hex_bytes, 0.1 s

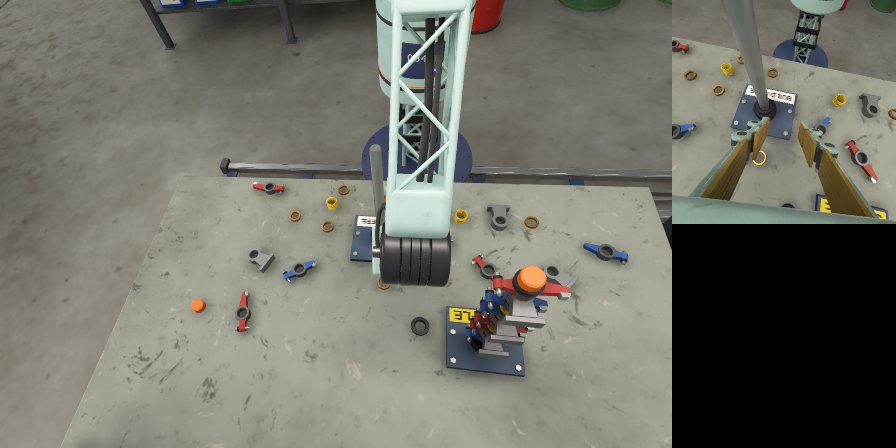R 48 738 394, 2 87 50, 100 1 -6, 58. Camera 837, -12 84 53, 99 14 0

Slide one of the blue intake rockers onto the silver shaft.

8298D989976A8078F5AB6
